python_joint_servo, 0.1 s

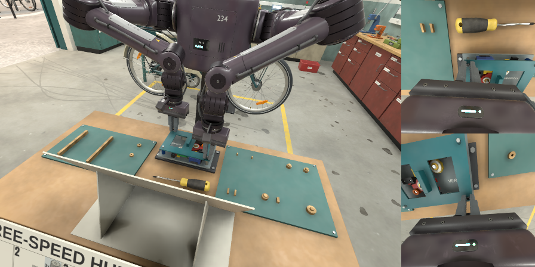R joints 97 27 -115 127 -69 -8 11, 309 -83 73, 0 0 -100, -6 -100 0, 8. L joints 107 21 -127 109 -57 6 -10, 418 85 72, 0 0 -100, -7 -100 0, 8. Torso joints 805. Base. Camera 908 144 548, -78 -15 -61, -25 97 8
right.servo_j([1.694, 0.469, -2.012, 2.224, -1.198, -0.145, 0.195])
right.gripper.move(0.008)
left.servo_j([1.873, 0.364, -2.209, 1.902, -0.989, 0.100, -0.167])
left.gripper.move(0.008)
torso.move(0.805)
base.move(0.000, 0.000, 0.000)

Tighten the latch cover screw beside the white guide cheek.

right.servo_j([1.660, 0.484, -1.979, 2.218, -1.231, -0.155, 0.689])
right.gripper.move(0.007)
left.servo_j([1.920, 0.329, -2.270, 1.906, -0.922, 0.138, -0.639])
left.gripper.move(0.007)
